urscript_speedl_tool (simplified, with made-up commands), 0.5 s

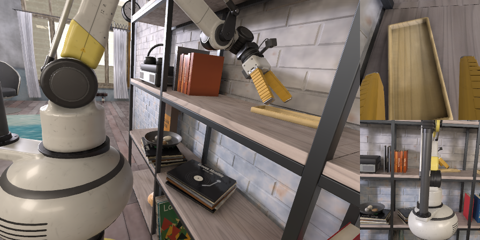R 322 70 555, 46 71 -54, -76 0 -65, 111. Camera 572, 3 28 96, 100 -10 0

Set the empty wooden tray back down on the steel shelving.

speedl(in_tool([-0.004, 0.103, -0.082, 0.00, 0.00, 0.00]), a=5)
rq_move(1)
